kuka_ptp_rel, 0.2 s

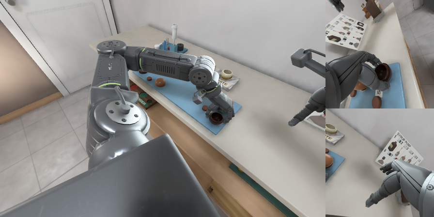R joints 138 5 -113 100 -83 67 -88, 468 74 206, 0 0 -100, 100 0 0, 81, tips 13 -10 103, 18 89 104, 3 90 105, -11 90 102, -24 88 86. L joints 64 82 -66 133 84 -54 4, 405 228 44, 0 0 -100, -68 73 0, 51, tips 13 -8 105, 19 -72 105, 5 -71 106, -8 -34 54, -18 -33 49. Torso joints 579. Base. Camera 89 70 445, 30 56 -77, 88 -47 0

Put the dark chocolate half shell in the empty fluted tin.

L: PTP_REL {A1 2.73, A2 0.79, A3 2.81, A4 -0.43, A5 3.15, A6 -3.45, A7 1.64}
L: GRIP(35.7)
L: SET_thumb({thumb_x 0.0, thumb_y -0.9, thumb_z 0.0})
L: SET_index({index_x -0.3, index_y 1.6, index_z 0.2})
L: SET_middle({middle_x 0.0, middle_y 1.6, middle_z -0.9})
L: SET_little({little_x -0.1, little_y -0.1, little_z -1.4})
